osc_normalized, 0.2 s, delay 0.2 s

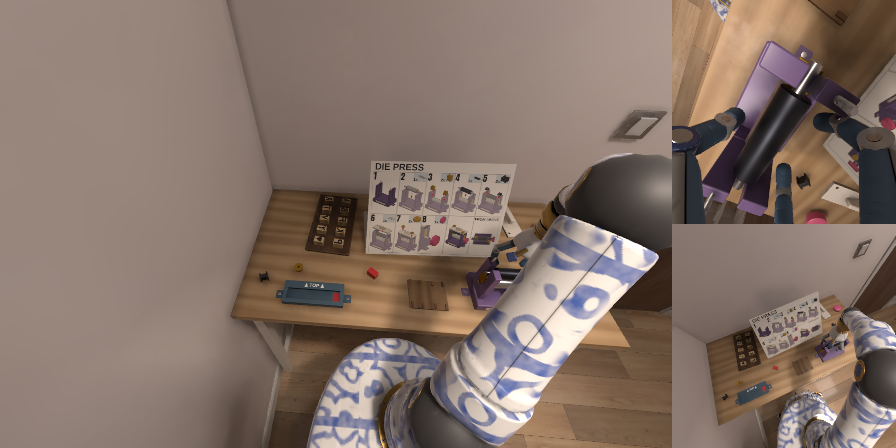R 422 -293 117, -1 1 -100, 100 1 -1, 74, tips 0 -52 147, 36 21 147, -36 20 146. Base. Camera 17 156 744, 65 4 -76, 7 -100 0

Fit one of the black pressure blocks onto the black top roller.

[0.000, 0.000, 0.000, 0.000, 0.000, 0.000, 0.02, 0.000, 0.020, 0.000, 0.000, 0.000, 0.000, 0.000, 0.000, 0.000, 0.000, 0.000, 0.000]
